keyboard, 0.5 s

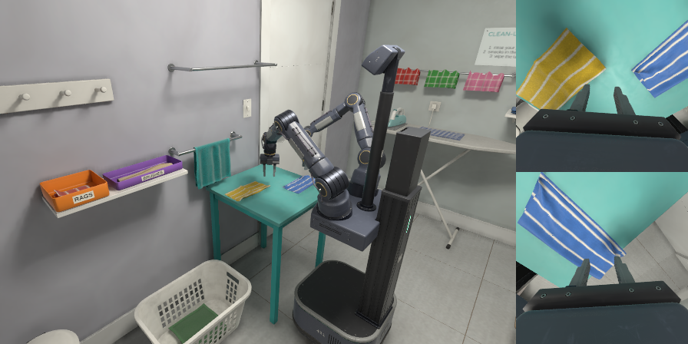R 306 703 1702, 0 100 0, -11 0 99, 45. L 74 697 1561, 1 100 0, 100 -1 -2, 45. Base. Camera 796, 0 40 92, 100 -1 0

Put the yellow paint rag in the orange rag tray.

R> a9 f3 s34 e19 z6 L> a57 f5 s14 q19 z6
